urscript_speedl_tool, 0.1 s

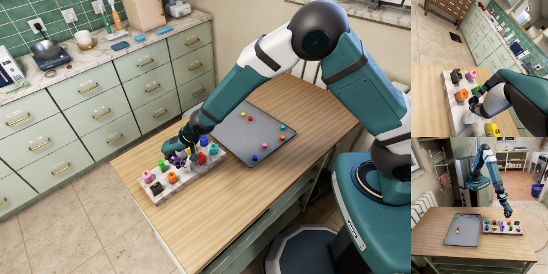R -159 665 528, 2 100 3, -96 1 27, 7, tips 15 31 124, 16 60 125, 7 45 63. Base. Camera 1550, -6 72 70, 100 9 0

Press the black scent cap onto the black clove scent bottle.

speedl(in_tool([0.144, 0.144, 0.020, -0.01, -0.01, -0.26]), a=5)
rq_move(255)
set_thumb([0.000, 0.000, 0.000])
set_index([0.000, 0.000, 0.000])
set_middle([0.000, 0.000, 0.000])
set_base([0.000, 0.000, 0.00])
